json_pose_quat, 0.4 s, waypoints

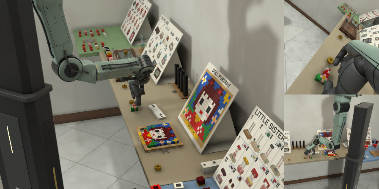R 489 -78 40, 0 1 -100, 69 72 1, 29, tips 22 23 129, 22 90 131, 8 52 90, -13 49 79. Base. Camera -1015 -1132 940, 75 51 -43, 54 -84 -5
{"arm": {"position": [0.489, -0.078, 0.040], "rotation": [0.001, -0.375, -0.927, -0.006], "gripper": 0.029, "thumb": [0.022, 0.023, 0.129], "index": [0.022, 0.090, 0.131], "middle": [0.008, 0.052, 0.090], "ring": [-0.013, 0.049, 0.079]}, "base": [0.000, 0.000, 0.000]}

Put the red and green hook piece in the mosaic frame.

{"arm": {"position": [0.492, -0.074, 0.039], "rotation": [-0.003, -0.375, -0.927, -0.010], "gripper": 0.030, "thumb": [0.022, 0.022, 0.129], "index": [0.021, 0.090, 0.131]}, "base": [0.000, 0.000, -0.001]}
